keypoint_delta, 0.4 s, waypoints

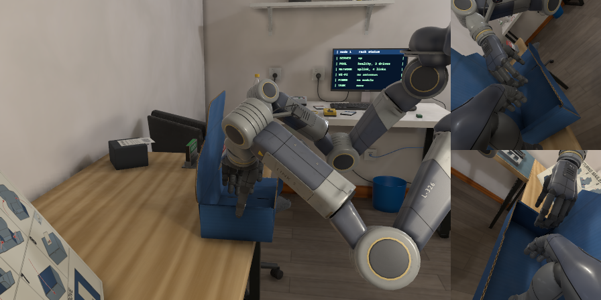R 68 369 994, -1 100 0, -37 0 -93, 75, tips 15 2 125, 21 92 125, 4 92 125, -12 92 122, -28 93 107. L 29 350 829, -16 98 9, -11 7 -99, 78, tips 15 -4 124, 21 -97 125, 4 -96 125, -12 -94 122, -28 -95 107. Base. Camera 1238, 0 27 96, 100 1 0

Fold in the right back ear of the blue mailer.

R517471533496514455433477489t500501500i500500500m500500500r500500500 L502512572537498487520509479t500501500i500505500m500504500r500502499l500502501
